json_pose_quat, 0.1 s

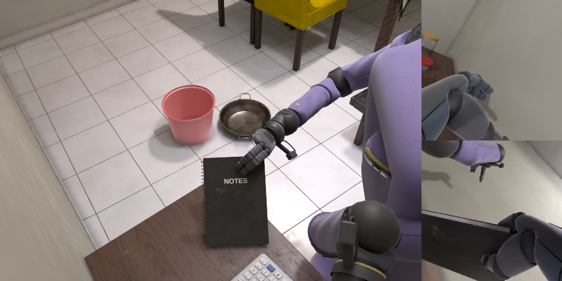R 519 17 914, 69 62 -37, -9 58 81, 7, tips 17 33 105, 26 55 106, 7 55 106. L 403 483 1139, 79 58 -22, 60 -80 6, 83, tips 17 11 104, 26 -92 107, 7 -92 107. Camera 464 568 1608, 16 -66 -73, -98 -16 -6
{"right": {"position": [0.519, 0.017, 0.914], "rotation": [0.352, 0.132, 0.816, 0.439], "gripper": 0.007, "thumb": [0.017, 0.033, 0.105], "index": [0.026, 0.055, 0.106], "middle": [0.007, 0.055, 0.106]}, "left": {"position": [0.403, 0.483, 1.139], "rotation": [0.177, -0.734, -0.266, -0.599], "gripper": 0.083, "thumb": [0.017, 0.011, 0.104], "index": [0.026, -0.092, 0.107], "middle": [0.007, -0.092, 0.107]}}

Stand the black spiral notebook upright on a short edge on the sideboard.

{"right": {"position": [0.516, 0.032, 0.932], "rotation": [0.367, 0.105, 0.838, 0.390], "gripper": 0.000, "thumb": [0.021, 0.062, 0.088], "index": [0.026, 0.034, 0.095], "middle": [0.007, 0.044, 0.101]}, "left": {"rotation": [0.176, -0.734, -0.266, -0.599]}}
